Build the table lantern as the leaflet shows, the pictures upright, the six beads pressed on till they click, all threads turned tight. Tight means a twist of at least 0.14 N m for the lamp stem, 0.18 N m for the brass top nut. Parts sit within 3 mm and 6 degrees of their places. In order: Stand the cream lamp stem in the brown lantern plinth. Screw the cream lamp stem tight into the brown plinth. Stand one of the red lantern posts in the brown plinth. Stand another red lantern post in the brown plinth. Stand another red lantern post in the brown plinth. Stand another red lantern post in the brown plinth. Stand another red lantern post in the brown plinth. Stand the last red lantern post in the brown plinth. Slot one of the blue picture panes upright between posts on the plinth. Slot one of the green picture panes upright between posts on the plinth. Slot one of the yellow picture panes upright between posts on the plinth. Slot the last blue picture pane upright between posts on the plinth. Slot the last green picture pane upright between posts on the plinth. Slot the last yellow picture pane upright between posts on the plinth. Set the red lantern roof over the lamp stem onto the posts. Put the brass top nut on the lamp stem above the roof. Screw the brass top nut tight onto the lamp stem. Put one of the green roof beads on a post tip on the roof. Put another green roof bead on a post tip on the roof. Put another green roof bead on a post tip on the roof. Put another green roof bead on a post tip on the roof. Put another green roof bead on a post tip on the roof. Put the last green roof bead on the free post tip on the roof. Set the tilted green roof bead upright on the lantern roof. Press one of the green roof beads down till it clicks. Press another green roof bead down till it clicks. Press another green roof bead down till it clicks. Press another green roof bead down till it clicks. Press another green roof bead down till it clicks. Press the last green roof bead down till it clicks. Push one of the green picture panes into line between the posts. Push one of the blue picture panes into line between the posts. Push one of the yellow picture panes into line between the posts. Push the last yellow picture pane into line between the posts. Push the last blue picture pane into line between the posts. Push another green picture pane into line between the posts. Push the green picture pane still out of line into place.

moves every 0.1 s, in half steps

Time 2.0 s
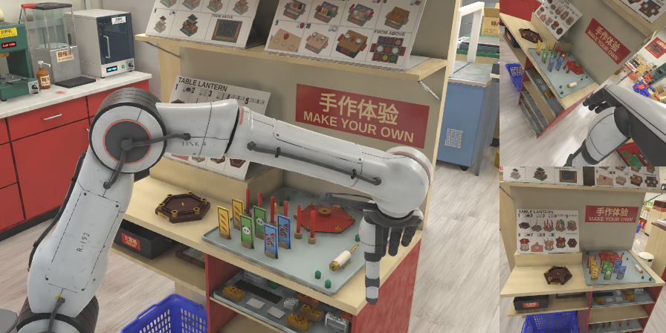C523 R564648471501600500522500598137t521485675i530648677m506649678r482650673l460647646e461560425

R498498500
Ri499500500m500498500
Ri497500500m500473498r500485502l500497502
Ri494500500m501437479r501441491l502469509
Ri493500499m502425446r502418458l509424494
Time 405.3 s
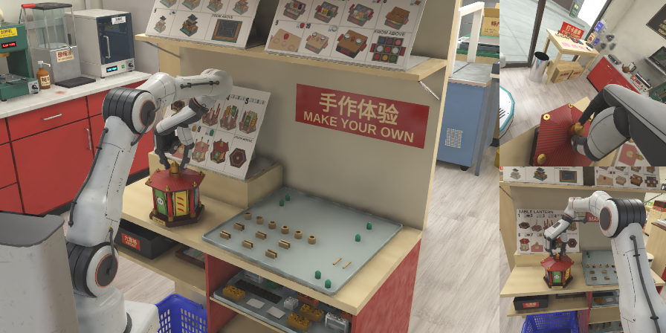C523 R442661635500600500401500516016t521537676i522587678m509562606r486557594l470556585e434590541

Rt500501500i500499499
Rt500504499i500496498m500500498r500501498l501500499
Rt500509498i501492497m500499495r500500496l501500496
Rt501511498i502490497m500499495r500500496
Rt501509498m500500495r500500496l501501496
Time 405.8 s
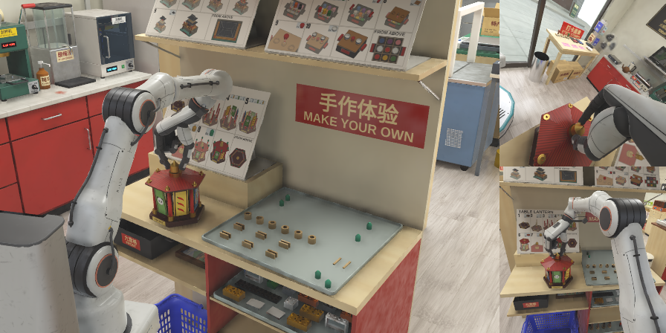C523 R442661635500600500401500516013t522540676i523586678m509561601r486557590l470556581e434590541

Rm500500495r500500496l501501496
Ri501490497m500500496r500500496
Rm500500496r499501496l500501497
Rm500500496r499501496l500501497
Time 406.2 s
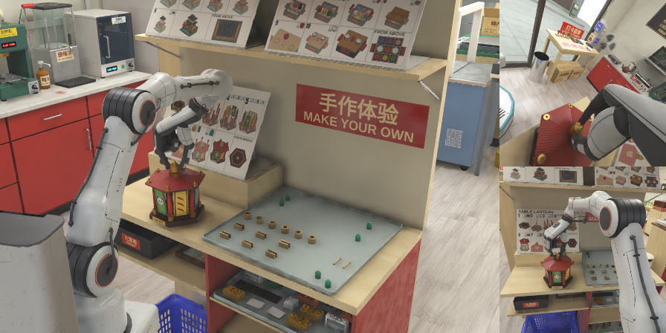C523 R442661635500600500401500516013t522540676i522586677m509562595r486557585l470557576e434590541

Rm500500496r500501496l500501497
R500498498500510500500m500500496r500501497l500501497
R500498498500522500500
R501498496500540498500m500501497r499502498l500501498
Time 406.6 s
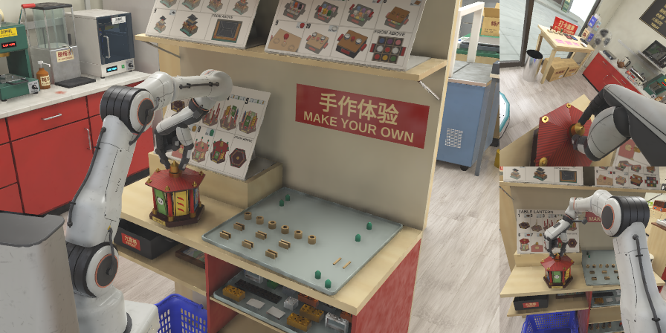C523 R442661635500600499404500528013t521539676i522586677m509562591r486558581l469559573e433588539

R501498496500556498500
R501498496500568498500
R501498496502574498500m500501499r500502499
R501498496502578498500
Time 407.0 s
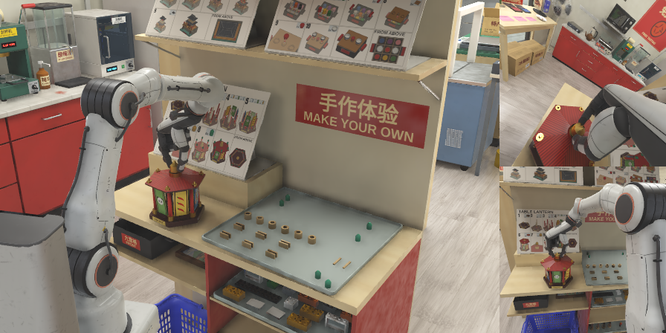C523 R442661636500600499431501572014t520540676i522586677m509564589r486560580l469559572e427580526

R501498496502578498500
R499498494502572498500
R499498494502566498500
R499498496503556496500
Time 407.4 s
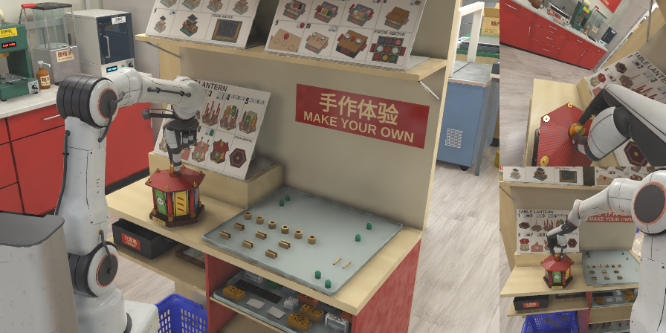C523 R443661635499600499476500597014t520540675i522586678m509564588r486561579l469559572e420575512

R497500495501552496500t504508499
R497500495500548498500
R497500495500544498500
R497500493498542498500
